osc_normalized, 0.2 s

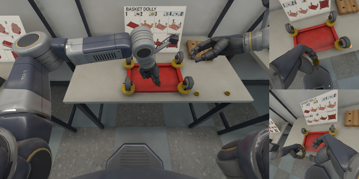R 444 -237 301, -21 80 -56, 93 0 -36, 31, tips 15 24 125, 24 69 125, 6 70 125, -10 40 66, -21 39 59. L 416 -104 179, -37 -41 -83, -88 -15 46, 20, tips 15 -28 125, 24 -62 125, 7 -63 125, -10 -43 56, -22 -42 51. Base. Head 0 57. Camera 104 -2 598, 54 0 -84, 0 -100 0

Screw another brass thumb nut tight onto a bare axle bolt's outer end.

[0.044, 0.279, 0.004, 0.085, 0.111, -0.068, 0.35, 0.000, 0.000, 0.000, 0.000, 0.000, 0.000, 0.000, 0.000, 0.000, 0.000, 0.000, 0.000, 0.000, 0.000, 0.000, 0.035, 0.149, 0.004, -0.084, 0.145, 0.149, 0.90, 0.000, 0.000, 0.000, 0.000, 0.000, 0.000, 0.000, 0.000, 0.000, 0.000, 0.000, 0.000, 0.000, 0.000, 0.000, 0.000, 0.000, 0.000, 0.000, 0.000]
